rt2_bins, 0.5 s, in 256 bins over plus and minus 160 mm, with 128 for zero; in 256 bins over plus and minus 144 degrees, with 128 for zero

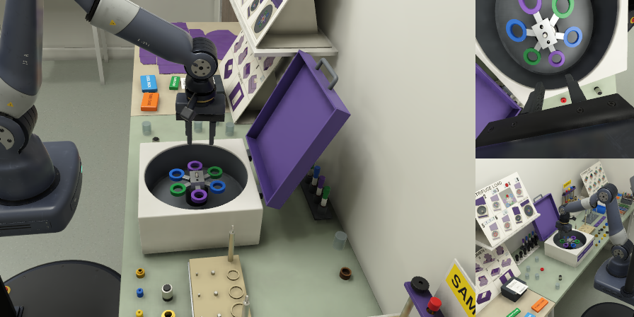R 485 13 171, 1 10 -100, -99 13 0, 42. Base. Camera 400 -862 792, 16 78 -61, 99 -16 6

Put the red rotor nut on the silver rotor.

0 148 228 101 125 128 118 158 128 128 128
